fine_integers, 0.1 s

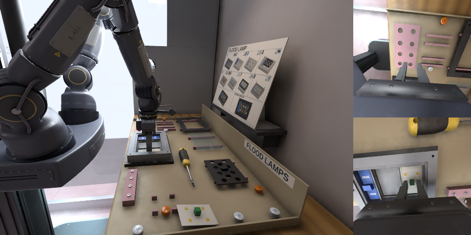R 366 -39 46, -1 0 -100, 0 -100 0, 23. L 367 253 119, 0 0 -100, 100 0 0, 26. Base. Camera 369 -672 365, 15 94 -30, 99 -15 2
36618,-3942,4624,31373,-32,-121,2300,36712,25284,11915,22219,22200,-48,2621,0,0,0

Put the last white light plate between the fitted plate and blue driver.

37109,-5206,7628,31383,-40,-195,2600,36704,25271,11948,22224,22204,-25,2621,-1,-3,0
